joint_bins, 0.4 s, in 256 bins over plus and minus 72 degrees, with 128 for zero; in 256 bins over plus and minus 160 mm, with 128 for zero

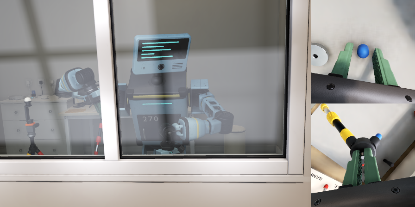R joints 153 58 -98 104 -55 88 82, 472 -242 312, 0 36 -93, 54 79 30, 6. L joints 107 24 -84 93 75 -91 110, 526 83 28, 2 1 -100, 66 -75 1, 33. Torso joints 329. Base. Camera 2051 221 643, -98 -12 -17, -11 99 -4

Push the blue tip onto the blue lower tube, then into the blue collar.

128 128 128 128 128 128 128 0 128 128 128 128 128 128 128 0 128 128 128 128
